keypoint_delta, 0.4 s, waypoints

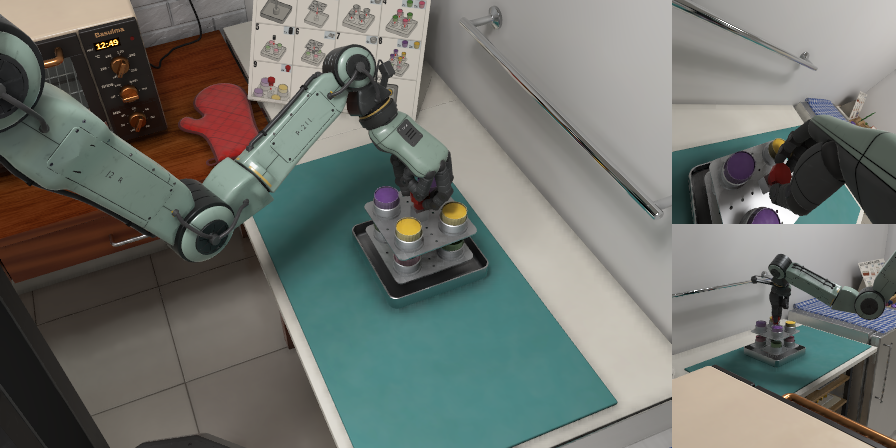R 97 885 918, 0 100 1, 84 0 -55, 27, tips 19 31 148, 31 78 150, 8 77 150, -13 52 67. Camera 1866, -4 72 69, 100 6 0

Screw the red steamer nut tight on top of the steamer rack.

R500500503511501515488501480t500499500i501501500m500501500r500500500
